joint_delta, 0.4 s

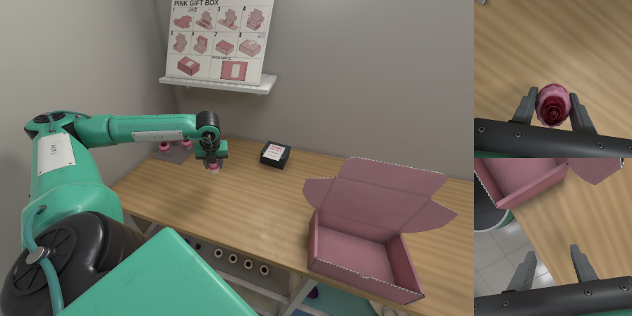R joints 83 57 -75 104 94 -92 -44, 579 -289 163, 2 15 -99, 100 2 2, 51. L joints 106 84 -108 126 -105 86 -94, 464 455 123, 19 18 -96, 69 -72 0, 45. Torso joints 630. Base. Head 39 38. Camera 121 56 573, 60 50 -62, 63 -77 0

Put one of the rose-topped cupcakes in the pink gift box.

R502500501500502498500500 L508363488573522500643497 T498 B500500500 E499500
